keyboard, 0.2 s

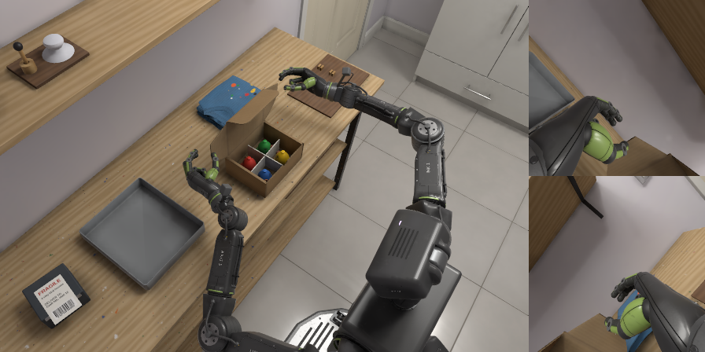R 100 1018 1098, -96 0 -28, -28 -1 96, 36, tips 15 21 125, 24 72 126, 7 73 125, -10 41 66, -21 39 60. L -146 1022 784, 6 0 100, 100 0 -6, 36, tips 15 -21 124, 24 -72 125, 6 -73 125, -10 -40 66, -21 -39 60. Base. Camera 2015, 2 82 57, 100 -3 0

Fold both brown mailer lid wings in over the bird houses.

R> a14 s13 q1 x10 thumb 0 5 0 index 0 -4 0 middle 0 -5 0 ring 0 -1 0 little 0 0 -1 L> d10 r3 w13 q1 x8 thumb 0 -5 0 index 0 5 0 middle 0 5 0 little 0 1 0
